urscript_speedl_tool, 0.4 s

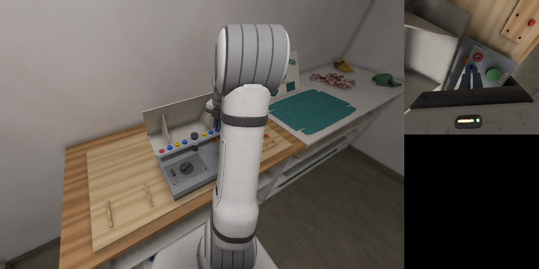R 73 496 581, -2 100 1, 86 2 -51, 5. Base. Camera 660, 0 69 73, 100 0 0

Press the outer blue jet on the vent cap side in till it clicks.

speedl(in_tool([0.001, 0.003, 0.048, 0.08, -0.17, 0.00]), a=5)
rq_move(237)
set_base([0.000, 0.000, 0.000])
